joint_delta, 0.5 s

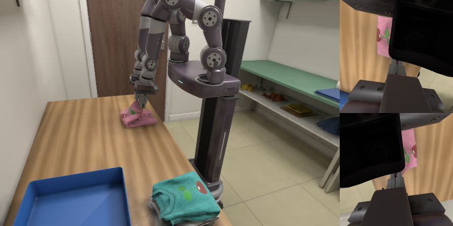R joints -25 14 41 113 24 3 -89, 346 -49 888, 14 9 -99, 99 1 14, 5. L joints -25 14 40 114 22 2 -88, 346 54 888, 15 -8 -99, -99 0 -15, 5. Torso joints 725. Base. Camera 571 965 1326, -34 -82 -45, -93 36 5

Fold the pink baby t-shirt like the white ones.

R463188965312388447638501 L468174980305416455604502 T497 B500500500
